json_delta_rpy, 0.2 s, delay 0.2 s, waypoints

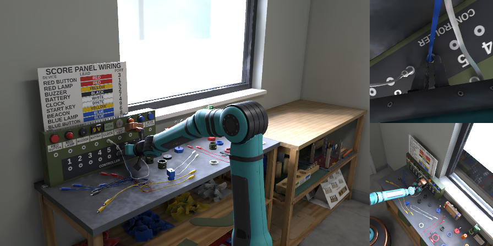R 835 80 919, 89 26 -37, -14 94 31, 11. Camera -525 739 1508, 76 -58 -28, -61 -80 1

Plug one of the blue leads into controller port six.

{"arm": {"position": {"x": 0.8, "y": 0.1, "z": -1.4}, "rotation": {"roll": 0.0, "pitch": 0.6, "yaw": -0.3}, "grip": 0.22}}
